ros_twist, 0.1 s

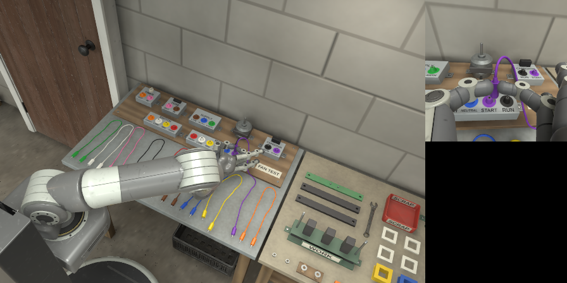R 701 -273 116, 97 -7 -22, -7 -100 3, 5, tips 0 -16 158, 30 102 173, 0 12 160, -30 95 176. Base. Camera -219 -559 1289, 59 25 -77, 46 -89 6

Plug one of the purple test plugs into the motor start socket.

twist: {linear: {x: 0.087, y: 0.018, z: -0.070}, angular: {x: 0.00, y: 0.00, z: 0.00}}
gripper: {position: 0.000}
thumb: {thumb_x: 0.000, thumb_y: 0.000, thumb_z: 0.000}
index: {index_x: 0.000, index_y: 0.000, index_z: 0.000}
middle: {middle_x: 0.000, middle_y: 0.000, middle_z: 0.000}
ring: {ring_x: 0.000, ring_y: 0.000, ring_z: 0.000}
cmd_vel: {linear: {x: 0.000, y: 0.000}, angular: {z: 0.00}}
